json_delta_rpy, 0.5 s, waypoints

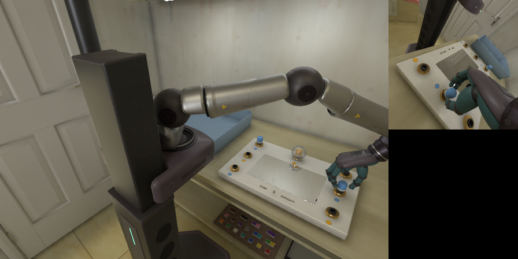R 392 -446 74, 0 -1 -100, -30 95 -1, 32, tips 15 23 124, 24 70 126, 7 70 125, -10 40 66, -22 39 60. Base. Camera -309 -426 606, 64 59 -49, 65 -75 -5

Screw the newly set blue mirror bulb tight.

{"arm": {"position": {"x": 0.7, "y": 0.8, "z": -0.8}, "rotation": {"roll": 0.5, "pitch": 0.1, "yaw": 22.3}, "grip": 0.34, "thumb": {"thumb_x": -1.0, "thumb_y": 0.3, "thumb_z": 0.1}, "index": {"index_x": 0.0, "index_y": -0.1, "index_z": 0.0}, "middle": {"middle_x": 0.0, "middle_y": 0.1, "middle_z": 0.0}, "ring": {"ring_x": -0.1, "ring_y": -0.1, "ring_z": 0.0}, "little": {"little_x": 0.3, "little_y": 0.0, "little_z": 0.0}}, "base": {"forward": 0.0, "left": 0.7, "turn_left": 0.0}}
